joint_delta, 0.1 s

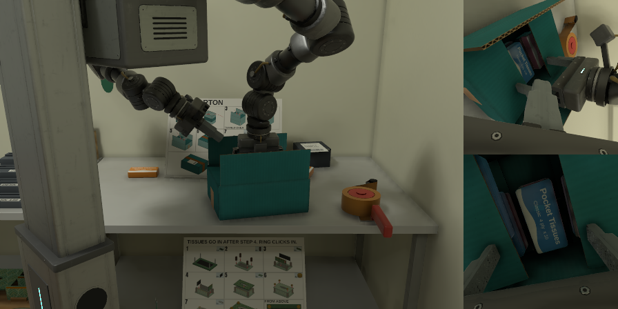R joints 74 0 -120 84 -53 -16 -60, 447 -12 108, 6 8 -99, 80 -60 0, 110. L joints 44 44 -108 127 26 -48 -72, 392 93 212, 57 -55 -61, 9 -70 71, 0. Torso joints 932. Base. Camera -384 -771 517, 66 69 -30, 72 -69 -1

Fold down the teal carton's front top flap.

R498500500497502501498499 L679541468483242556649501 B500500500
